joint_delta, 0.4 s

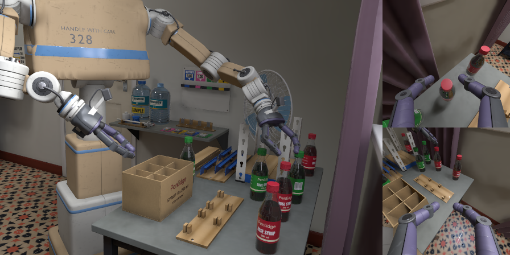R joints 44 9 -12 55 -70 -27 106, 543 -79 242, 33 71 -62, 91 -42 -1, 26, tips 0 -22 146, 0 21 146. L joints 47 31 -37 52 -30 -21 140, 659 359 217, 75 -14 -64, -18 -98 0, 48, tips 0 32 146, 0 -32 146. Torso joints 662. Base. Camera 1225 -375 471, -80 56 -22, 56 83 5

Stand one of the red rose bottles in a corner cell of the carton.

R499500500501500499501501i500500500 L500498500501501498500500t500500500i500500500 B500500500
